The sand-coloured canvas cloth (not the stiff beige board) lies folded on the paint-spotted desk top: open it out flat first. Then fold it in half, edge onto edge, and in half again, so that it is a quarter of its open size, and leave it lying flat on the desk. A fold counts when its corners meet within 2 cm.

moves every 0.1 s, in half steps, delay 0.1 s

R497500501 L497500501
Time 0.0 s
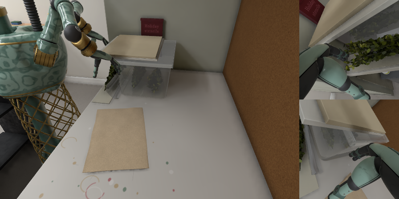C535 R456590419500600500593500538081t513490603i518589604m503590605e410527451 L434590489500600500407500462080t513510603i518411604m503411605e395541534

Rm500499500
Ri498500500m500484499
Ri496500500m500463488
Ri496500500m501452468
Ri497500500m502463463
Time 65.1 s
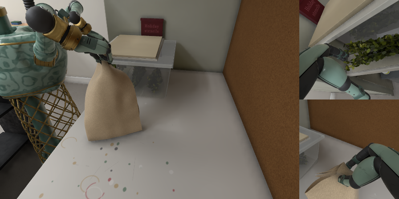C535 R468563377514586549598494483005t512523604i515544606m505538553e415536405 L434590489500600500407500462080t513510603i518411604m503411605e395541534

R497554466474502506500
R496556472473502508500
R497556477474500511500e527514509
R497554477474500511500e529516508
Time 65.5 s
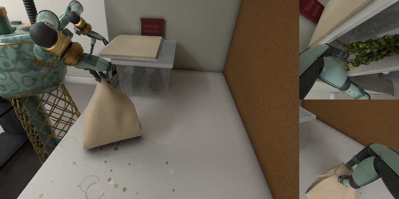C535 R467575368509594532598496483005t512523604i515544606m505538553e418538406 L434590489500600500407500462080t513510603i518411604m503411605e395541534

R495544481479502509500e523514507
R497532486484502506500
R497518492
R496506500496500500500
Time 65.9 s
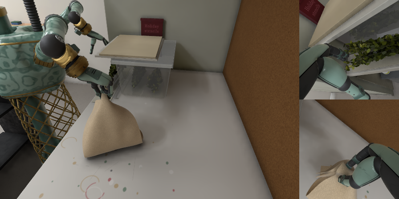C535 R467584364504598519598500482005t512523604i515544606m505538553e421539407 L434590489500600500407500462080t513510603i518411604m503411605e395541534

hold
R497498503500500500500
hold
hold
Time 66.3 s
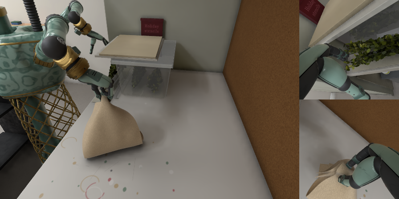C535 R467585364503598517598500483005t512523604i515544606m505538553e422539408 L434590489500600500407500462080t513510603i518411604m503411605e395541534

R496474509503500497500
R494446515509500493500
R492430518512502492500
R493426523513502490500
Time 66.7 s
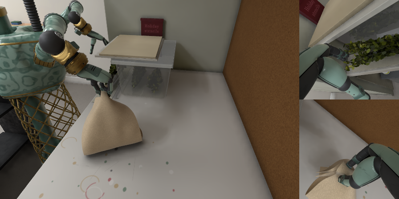C535 R467579365505598520598498482005t512523604i515544606m505538553e420538408 L434590489500600500407500462080t513510603i518411604m503411605e395541534

R493426527513500490500
R493428532515500491500
R493434538518500492500
R491440548519498495500
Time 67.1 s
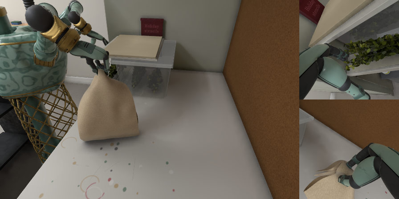C535 R466561372513594532598493481005t512523604i515544606m505538553e414534408 L434590489500600500407500462080t513510603i518411604m503411605e395541534

R491444553521498496500
R490446554521498496500e496492514
R491452553521500496500
R491460548522500498500
